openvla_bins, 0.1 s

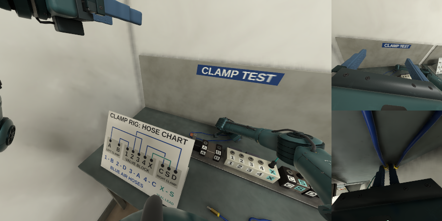R 464 177 718, 71 48 51, -19 -57 80, 13. L -103 -204 244, 66 -28 70, 74 42 -53, 110. Base. Camera 578, 0 -81 -58

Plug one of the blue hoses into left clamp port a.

128 128 128 128 128 128 0 128 128 128 128 128 128 255 128 128 128
